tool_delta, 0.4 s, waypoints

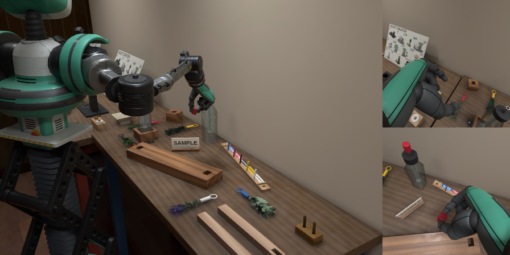R -6 495 1392, -41 88 23, 87 30 39, 5, tips 16 33 124, 16 62 125, 6 45 63, -10 43 56, -22 41 51. L -403 398 1756, 67 74 -6, -20 10 -98, 32, tips 15 -14 124, 15 -79 126, 7 -43 74, -10 -40 66, -21 -39 59. Base. Camera 724, -2 38 93, 100 4 0

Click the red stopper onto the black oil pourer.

R595467523496497479495t501510497i501489497m500500500r500500500l501500500 L500500500500500500499t500500500i500499500m500500500l500500500 B500500500
